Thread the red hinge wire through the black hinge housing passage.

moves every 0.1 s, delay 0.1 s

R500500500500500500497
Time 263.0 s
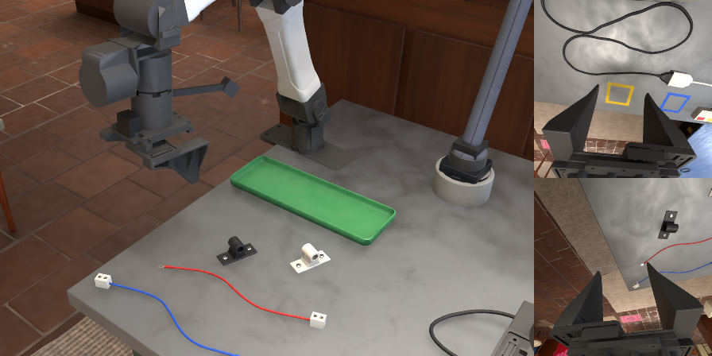C535 R465632442502600500574499433075 L574632344500600501575501434075

R499503495499491500500
R496507487497478500494
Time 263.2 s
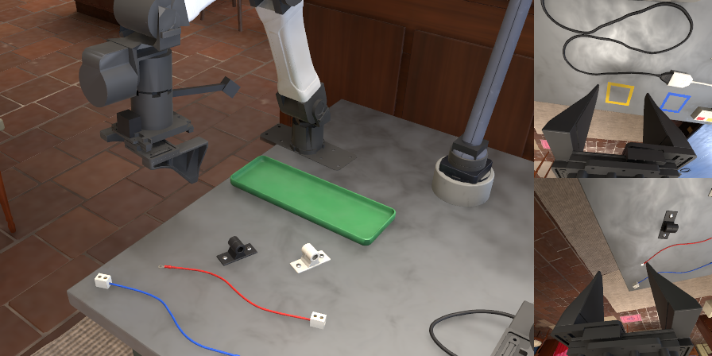C535 R465632442502600500574499433072 L574632344500600501575501434075

R496512481496464500500
R498516476495454499494
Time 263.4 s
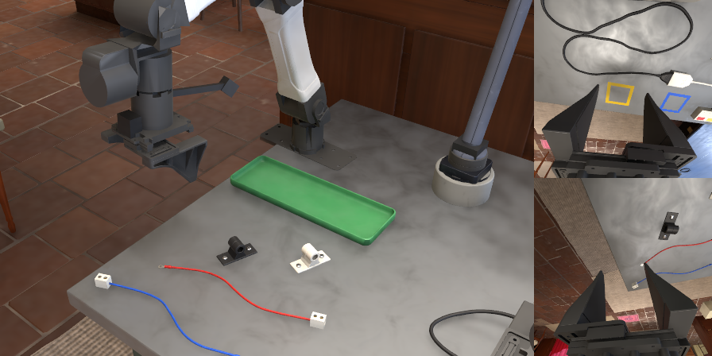C535 R465632442502600499580498440066 L574632344500600501575501434075

R501522474496447498500
R504526476497445496495
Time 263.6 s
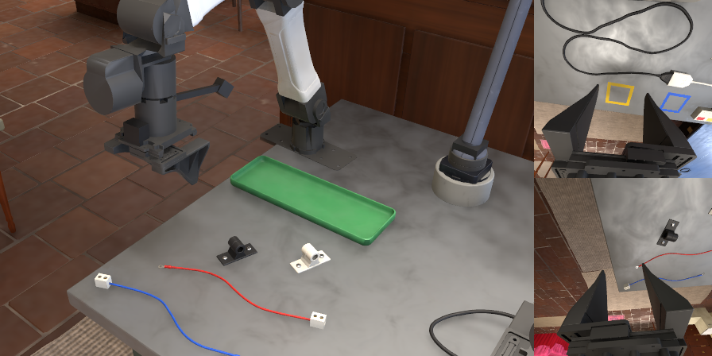C535 R465634440502600499588498452060 L574632344500600501575501434075

R505527477498444495500
R505528478498443495494
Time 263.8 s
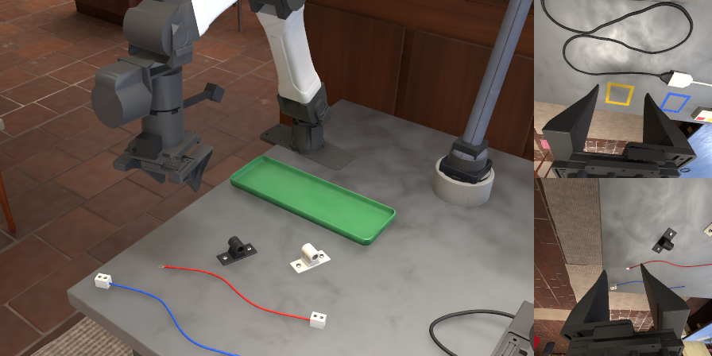C535 R466637436504600499598496480055 L574632344500600501575501434075

R505528478499443495500
R505527479499443496494
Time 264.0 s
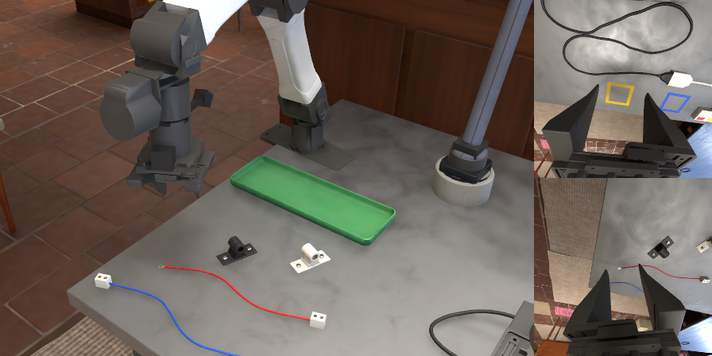C535 R467639434505600499600495497049 L574632344500600501575501434075

R505526478498442496500
R505525478498442496494
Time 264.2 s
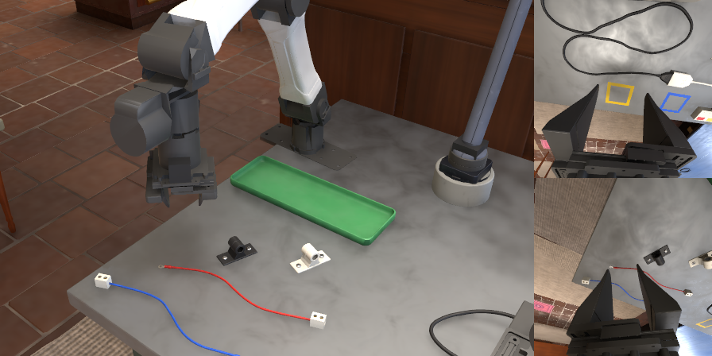C535 R468642431506600501596494527043 L574632344500600501575501434075

R505525478498442496500
R505526478498442496496
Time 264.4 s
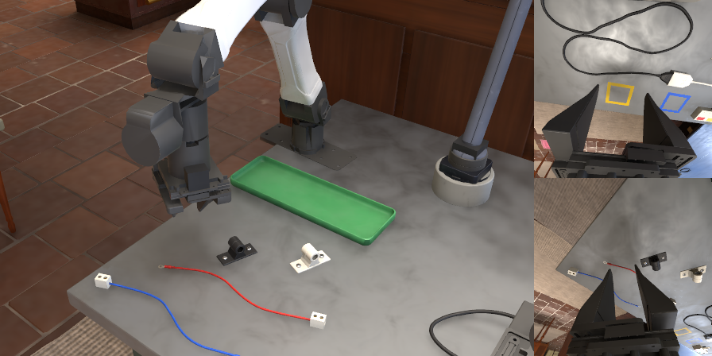C535 R469643429507600501587493549037 L574632344500600501575501434075

R506527477498442496500
R507527476498443496497
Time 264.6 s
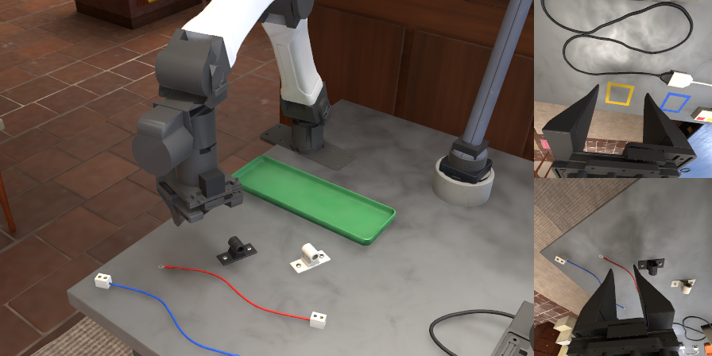C535 R469646427508600503572493569033 L574632344500600501575501434075

R506528476499444496500
R505529478500447497500
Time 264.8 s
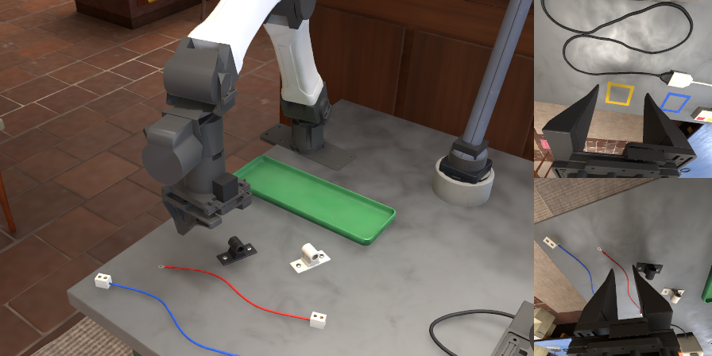C535 R470647425508600503559493580030 L574632344500600501575501434075

R504528481501453498500
R504526486502462498500
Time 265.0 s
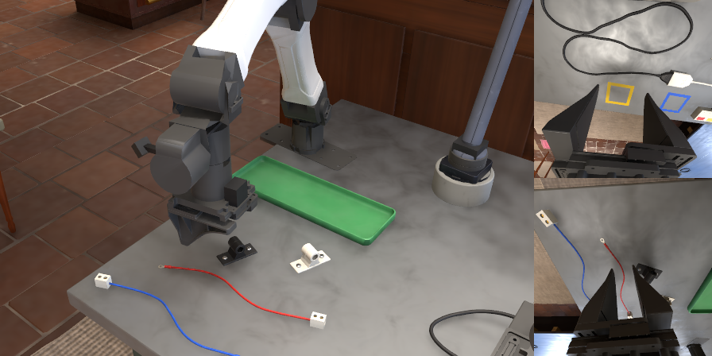C535 R471650421508600505535492593030 L574632344500600501575501434075

R503522490502472499500
R501517493502481499497
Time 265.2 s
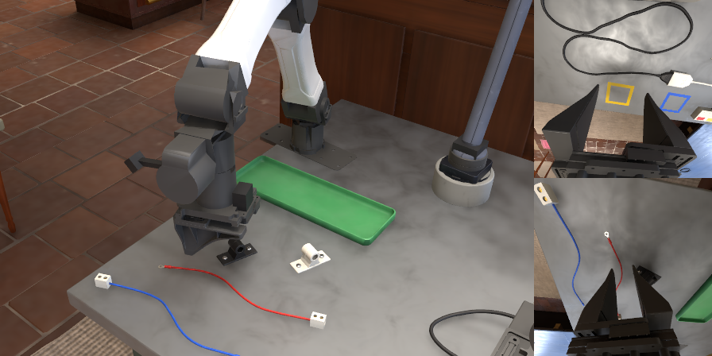C535 R471653420508599506522492597030 L574632344500600501575501434075

R500513496502488500497
hold
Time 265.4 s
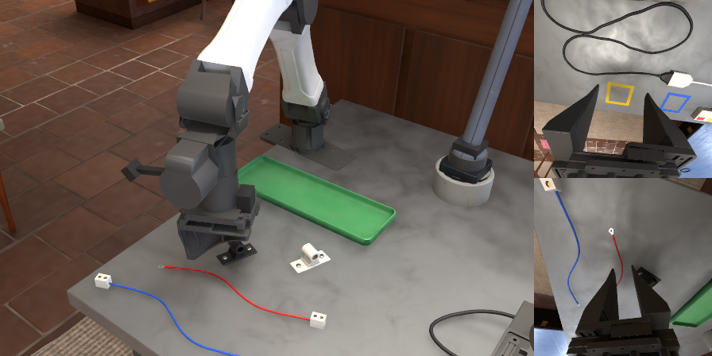C535 R471653419508599507516492598027 L574632344500600501575501434075

hold
hold
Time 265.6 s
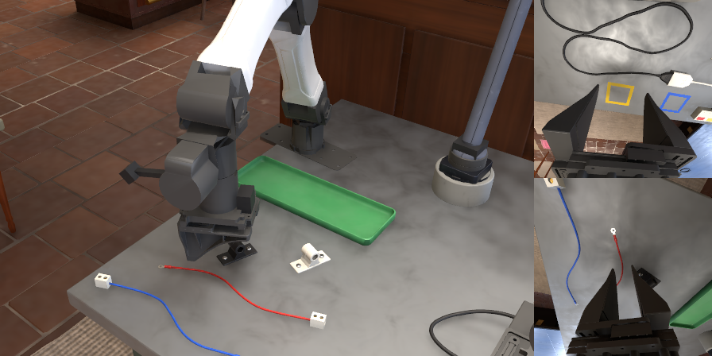C535 R471653419508599507514492599027 L574632344500600501575501434075

R497516496501496502500
R494522493500495504497
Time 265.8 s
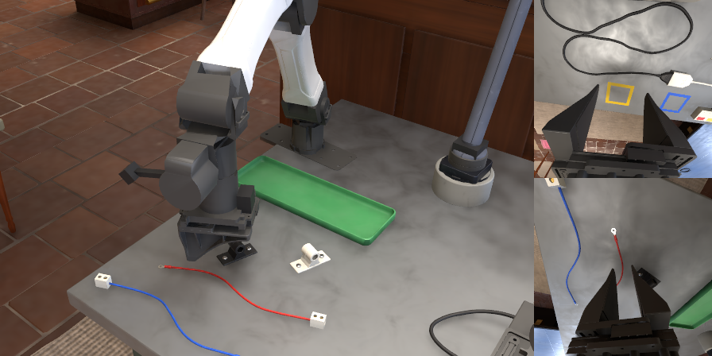C535 R471653419508599507513492599027 L574632344500600501575501434075

R493529494501495504500
R495534497
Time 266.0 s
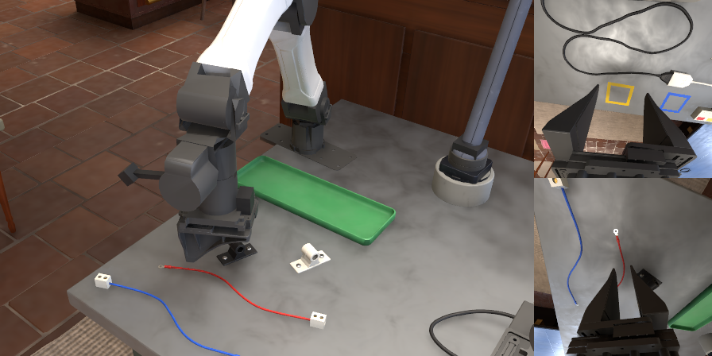C535 R471654418507600506513493599024 L574632344500600501575501434075

R497534501503496502500
R499530502
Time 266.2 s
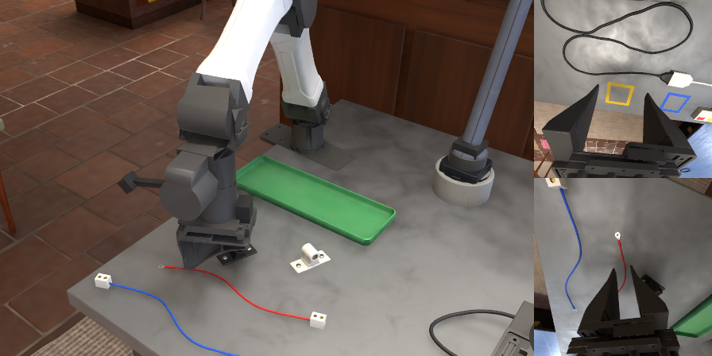C535 R470659418506600507512492599024 L574632344500600501575501434075

R500522502503497501500
R499516501502497501497
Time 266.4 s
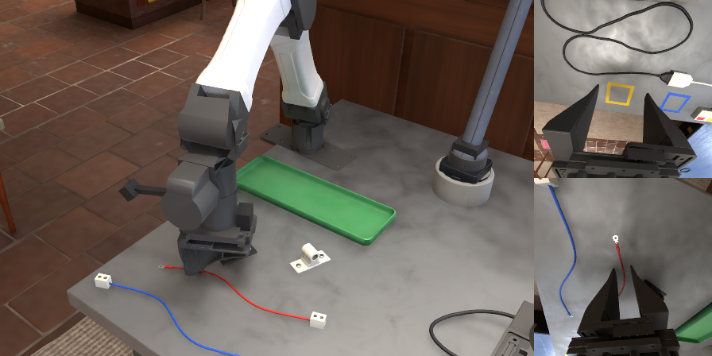C535 R470661418506600508511491599024 L574632344500600501575501434075

R499513500502497501497
R500513501503498501478
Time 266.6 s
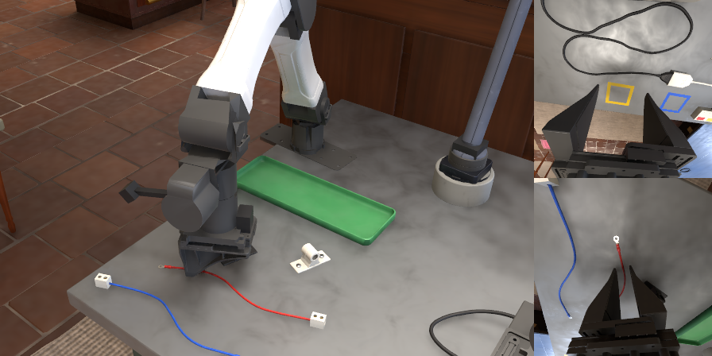C535 R470661418505600507511492599021 L574632344500600501575501434075

R500513502
hold
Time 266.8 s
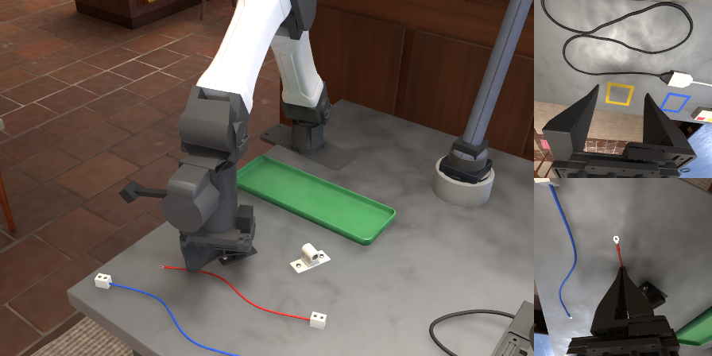C535 R470661418505600508511492599000 L574632344500600501575501434075

hold
hold
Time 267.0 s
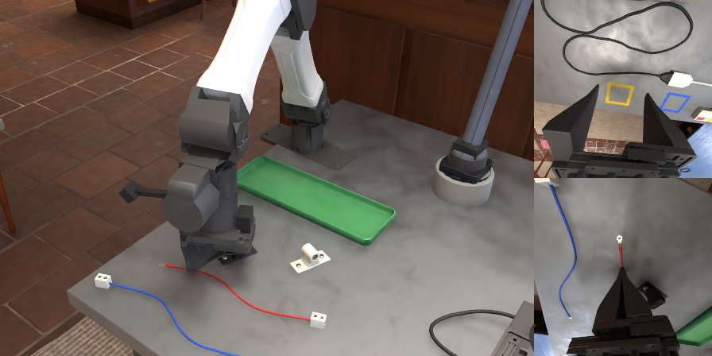C535 R470661418505600508511492599000 L574632344500600501575501434075

hold
R507490503502510501500
R514472504502521502500
R527469501504532502500
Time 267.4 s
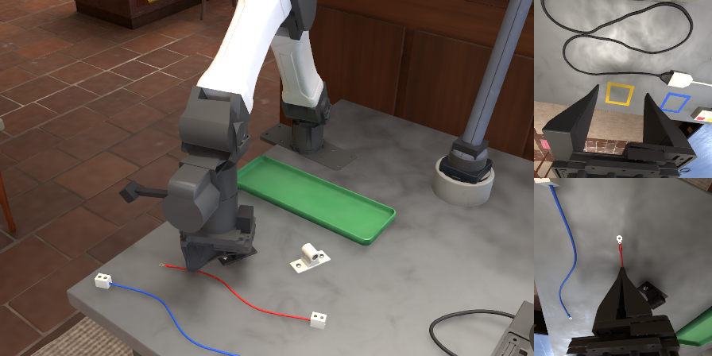C535 R470661418505600508514491599000 L574632344500600501575501434075

R538471495504538501500
R546479489504542501500
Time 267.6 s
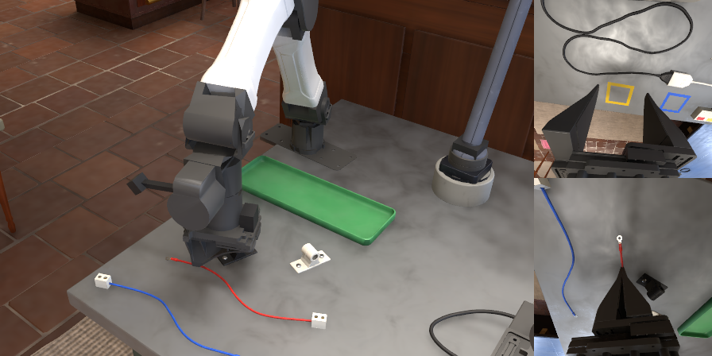C535 R474656417505600508527491596000 L574632344500600501575501434075

R550491489505545501500
R551502487506546500500
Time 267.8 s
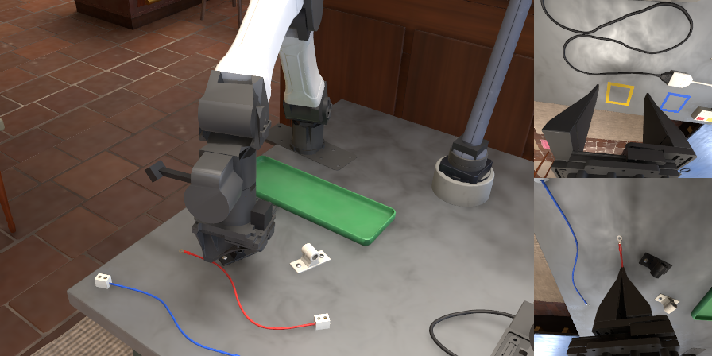C535 R480652414505600506542493590000 L574632344500600501575501434075

R549510484505544500500
R545512483504539501500
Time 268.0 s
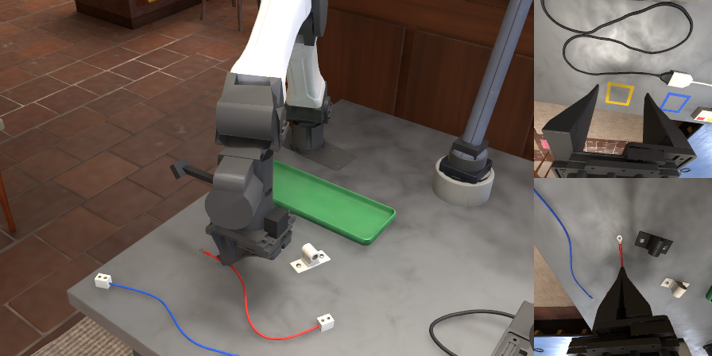C535 R486653411505600507558491581000 L574632344500600501575501434075

R539511484502532501500
R532506494500524501500
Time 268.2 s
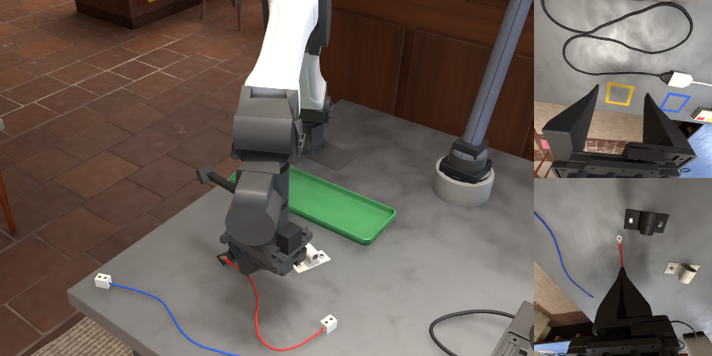C535 R491654408505600506569492572000 L574632344500600501575501434075

R525501504
R517500508
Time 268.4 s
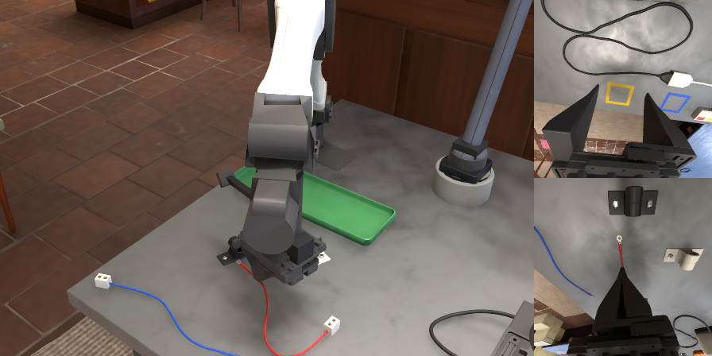C535 R495654407505600506575492566000 L574632344500600501575501434075

R510499507499507499500
hold
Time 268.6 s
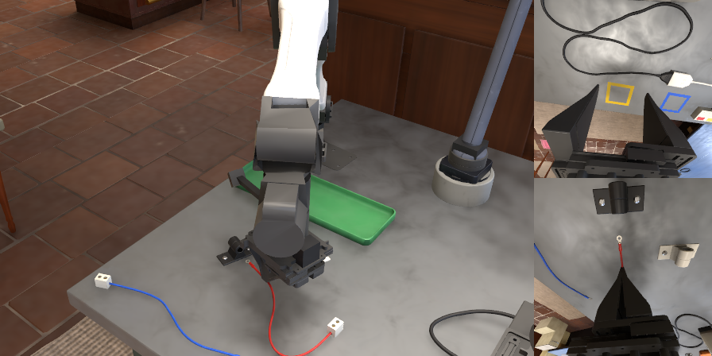C535 R497656410506599508577490563000 L574632344500600501575501434075

hold
hold
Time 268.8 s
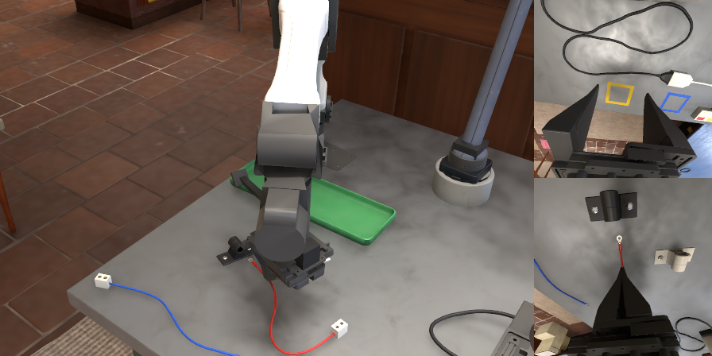C535 R497657410506599509578490562000 L574632344500600501575501434075

R503490495
hold
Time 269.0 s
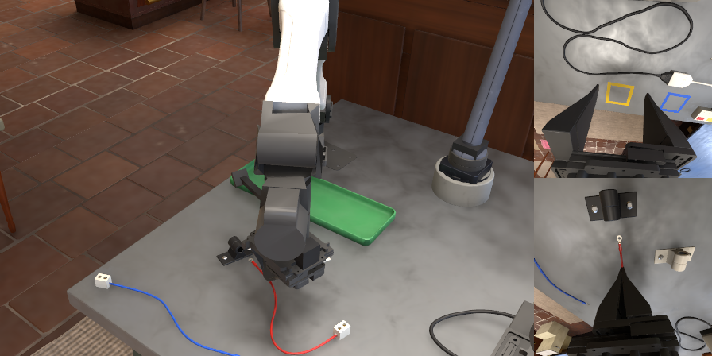C535 R497656410506599508578490562000 L574632344500600501575501434075

hold
hold
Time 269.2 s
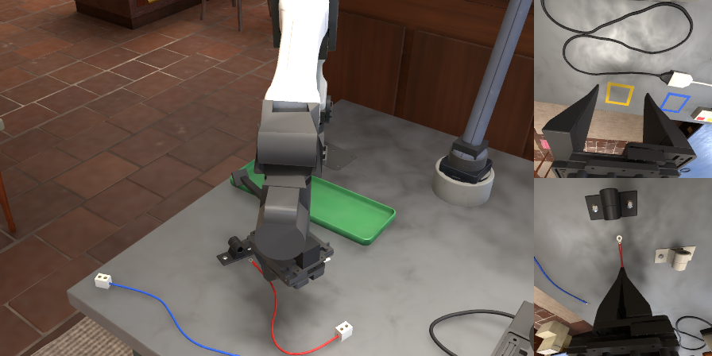C535 R497656410506599508578490562000 L574632344500600501575501434075

hold
hold
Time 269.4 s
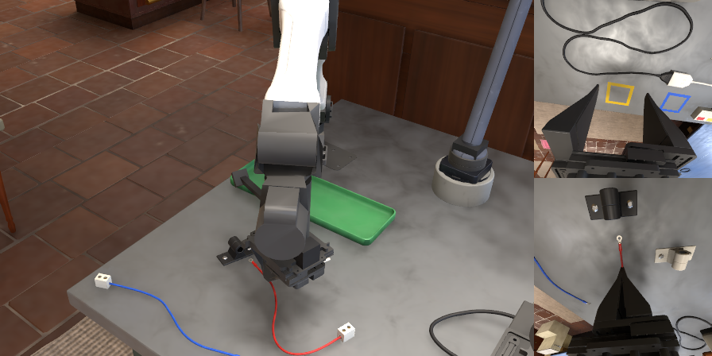C535 R497656410506599508578490562000 L574632344500600501575501434075

hold
hold
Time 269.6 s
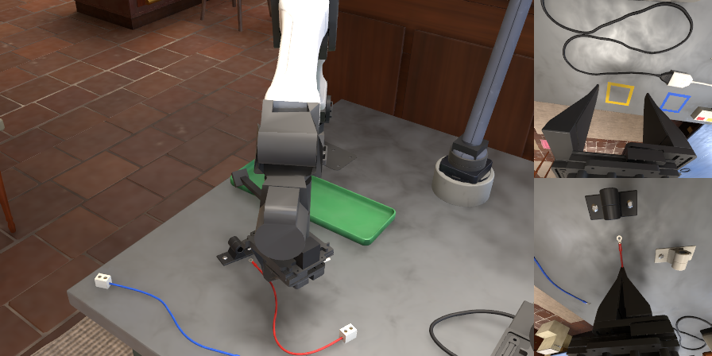C535 R497656410506600508578490562000 L574632344500600501575501434075

hold
hold
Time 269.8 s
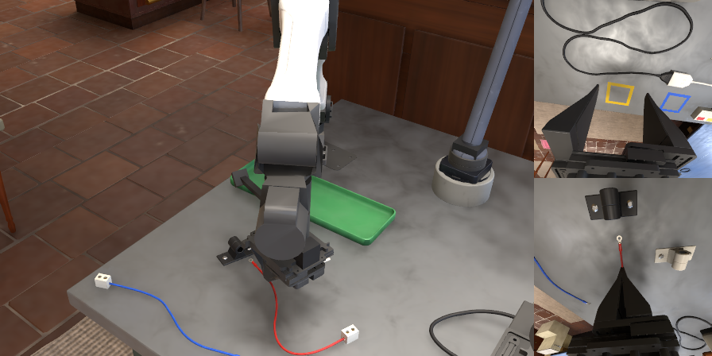C535 R497656410506600508578490562000 L574632344500600501575501434075

hold
hold
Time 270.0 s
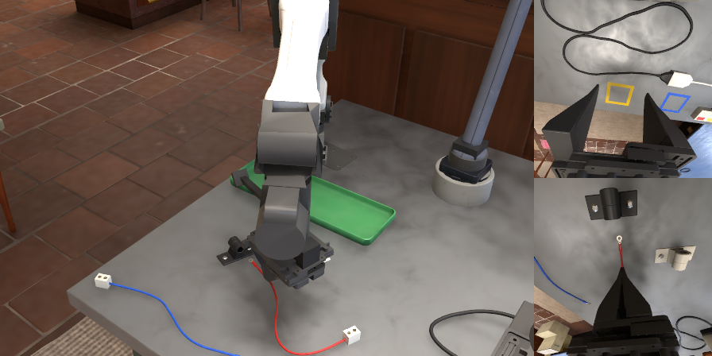C535 R497656410506600508578490562000 L574632344500600501575501434075

hold
hold
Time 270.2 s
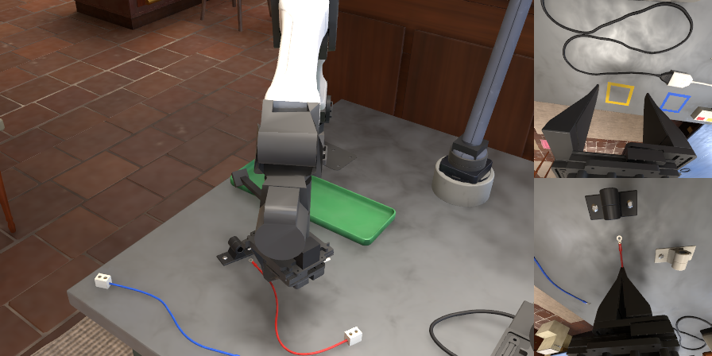C535 R497656410506600508578490562000 L574632344500600501575501434075

hold
hold
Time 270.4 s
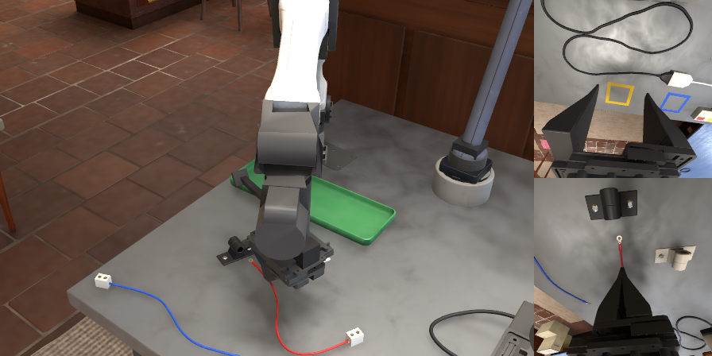C535 R497656410506600508578490562000 L574632344500600501575501434075

hold
hold
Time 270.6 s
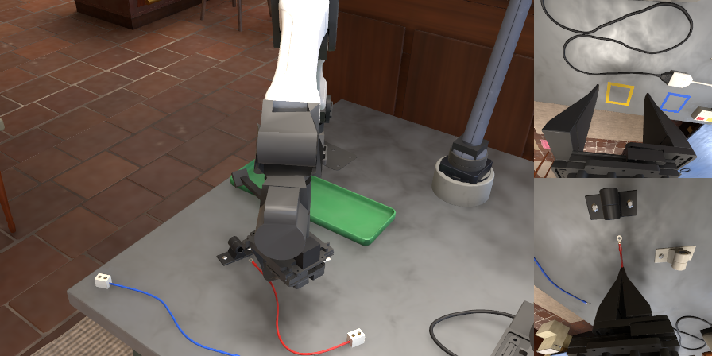C535 R497656410506600508578490562000 L574632344500600501575501434075

hold
R497490500496500499500
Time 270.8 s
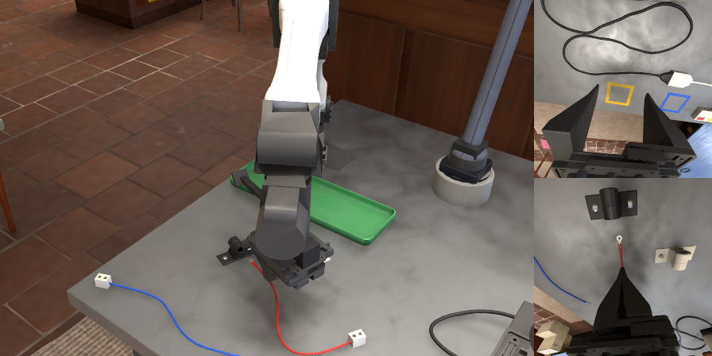C535 R497656410506600508578490562000 L574632344500600501575501434075

R491490503
R487488505
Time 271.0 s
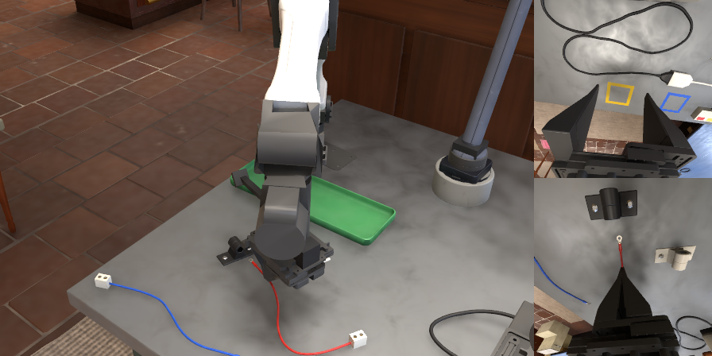C535 R497656410506599508578490562000 L574632344500600501575501434075

R486487505
R488488503
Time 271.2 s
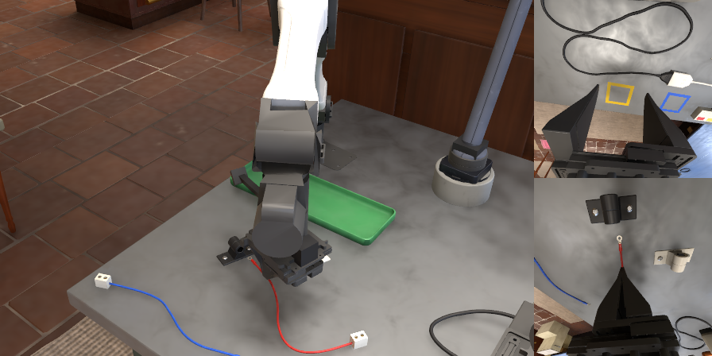C535 R495656411506599508578490561000 L574632344500600501575501434075

hold
hold
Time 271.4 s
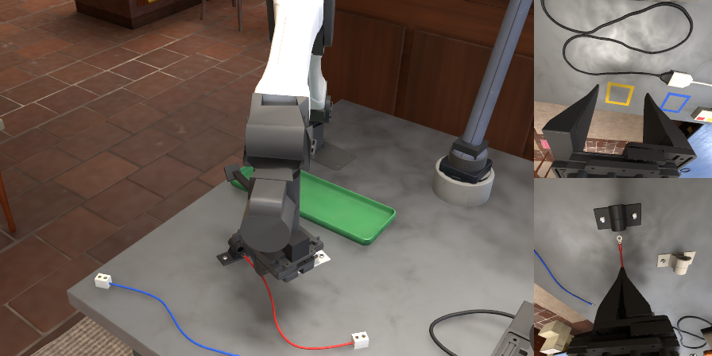C535 R493655412506600508579490561000 L574632344500600501575501434075

R500492499
hold
R499492498496498500500
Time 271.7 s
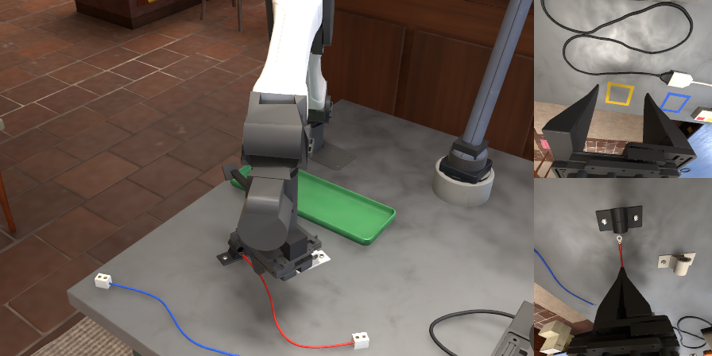C535 R493655412506599508579490561000 L574632344500600501575501434075

R499492499
R497492501495497500500
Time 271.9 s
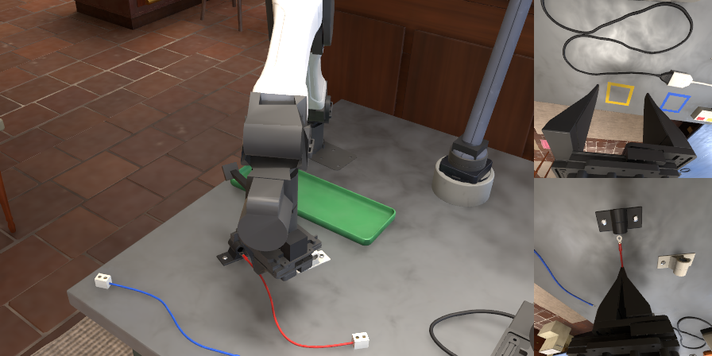C535 R493655412506599508578490561000 L574632344500600501575501434075

R495492504
R492492507
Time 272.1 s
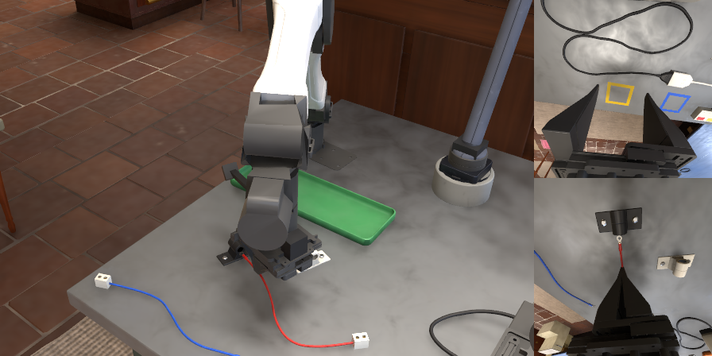C535 R493656413506599508578490562000 L574632344500600501575501434075

R489492510
R485492513495498501500
